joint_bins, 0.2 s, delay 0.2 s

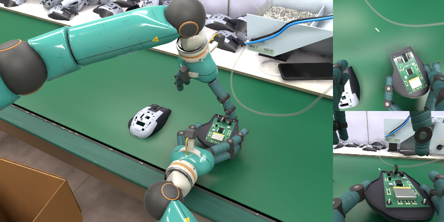R joints 60 25 -40 102 -35 -60 151, 664 -43 42, 99 8 -12, 9 -99 9, 85, tips 0 -35 146, 12 73 147, -12 60 147. L joints 118 26 -62 54 -111 88 -55, 692 -12 109, 30 -3 -95, -27 -96 -6, 126, tips 0 75 145, 12 -74 147, -12 -74 146. Torso joints 334. Camera 118 -303 618, 63 44 -65, 53 -85 -6

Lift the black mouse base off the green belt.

127 133 128 134 136 133 124 142 128 128 128 128 128 128 128 128 128 126 135 128 134 134 131 104 255 128 128 128 128 128 128 128 128 128 128
